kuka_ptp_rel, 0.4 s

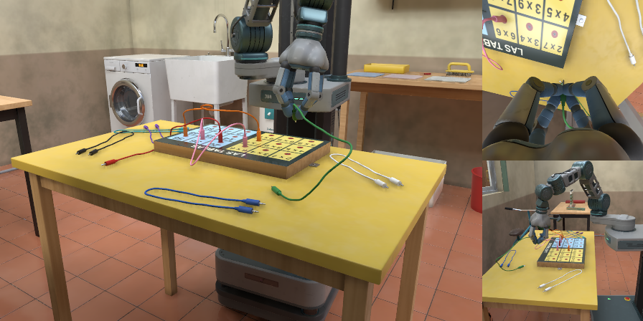R joints 22 -70 35 83 21 57 -23, 580 228 165, 18 -8 -98, 60 80 4, 10, tips 0 -9 153, 10 0 153, 0 20 157, -16 0 156. Torso joints 574. Base. Camera 1472 548 349, -85 -44 -31, -46 89 -1

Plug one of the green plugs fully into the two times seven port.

PTP_REL {A1 6.29, A2 -18.86, A3 -6.35, A4 16.96, A5 12.18, A6 -10.92, A7 31.83}
GRIP(0.0)
SET_index({index_x 1.0, index_y 0.0, index_z 0.3})
